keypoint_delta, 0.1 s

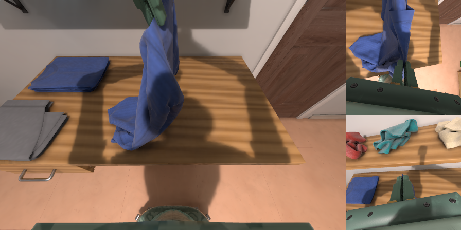R -19 9 474, -17 53 83, 98 0 20, 3. L -28 66 238, 28 90 32, 93 -17 -33, 6. Base. Head 0 54. Camera 1212, 0 81 58, 100 0 0

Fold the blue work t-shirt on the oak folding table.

R484500500504500500495500499 L484500500504499498495501501 B500485500 E500499
